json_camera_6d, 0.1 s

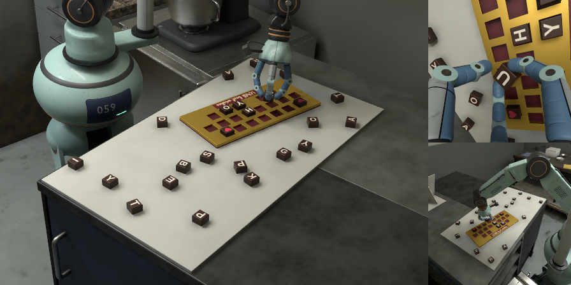R 151 -133 1898, -14 96 24, 13 -22 97, 27, tips 0 -20 145, 20 9 146, -21 10 146. Base. Camera 1962, 3 -83 -56
{"arm": {"position": [0.151, -0.133, 1.898], "rotation": [-0.982, -0.169, 0.089, 0.126, -0.221, 0.967], "gripper": 0.027, "thumb": [0.000, -0.020, 0.145], "index": [0.020, 0.009, 0.146], "middle": [-0.021, 0.010, 0.146]}, "base": [0.000, 0.000, 0.000]}

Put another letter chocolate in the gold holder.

{"arm": {"position": [0.090, -0.128, 1.889], "rotation": [-0.880, -0.361, 0.309, 0.356, -0.069, 0.932], "gripper": 0.013, "thumb": [0.000, -0.021, 0.145], "index": [0.014, 0.008, 0.144], "middle": [-0.015, 0.009, 0.144]}, "base": [0.000, 0.000, 0.000]}
